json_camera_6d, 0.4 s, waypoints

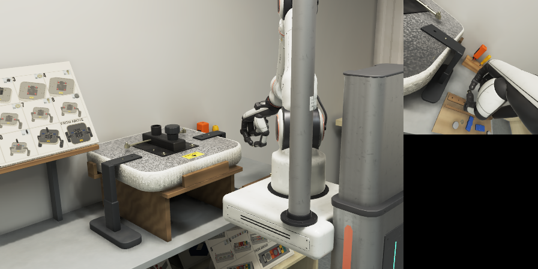R 205 46 1851, 2 95 32, -57 -25 78, 0, tips 24 50 155, 26 82 157, 9 63 93, -14 60 83, -31 58 75. Base. Camera 748, -3 -96 -27
{"arm": {"position": [0.205, 0.046, 1.851], "rotation": [-0.823, 0.191, -0.534, -0.567, -0.251, 0.784], "gripper": 0.000, "thumb": [0.024, 0.050, 0.155], "index": [0.026, 0.082, 0.157], "middle": [0.009, 0.063, 0.093], "ring": [-0.014, 0.060, 0.083], "little": [-0.031, 0.058, 0.075]}, "base": [0.000, 0.000, 0.000]}

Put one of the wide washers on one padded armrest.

{"arm": {"position": [0.087, -0.027, 1.799], "rotation": [-0.747, 0.204, -0.632, -0.664, -0.225, 0.713], "gripper": 0.000, "thumb": [0.024, 0.054, 0.153], "index": [0.026, 0.078, 0.155], "middle": [0.009, 0.063, 0.094], "ring": [-0.015, 0.060, 0.082], "little": [-0.030, 0.058, 0.076]}, "base": [0.000, 0.000, 0.000]}
